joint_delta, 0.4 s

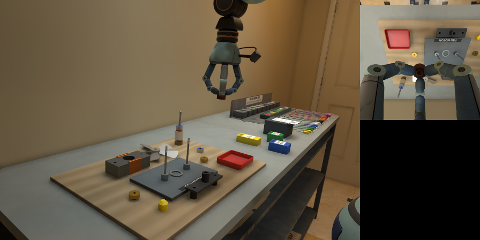R joints -1 6 105 0 62 -59, 423 10 250, 0 0 -100, 49 87 0, 19, tips 0 -18 133, 15 8 133, -15 9 133. Torso joints 286. Base. Camera 44 697 353, 59 -77 -24, -78 -62 7

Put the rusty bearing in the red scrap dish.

R606513590511400389485t500505497i493497495m507495496
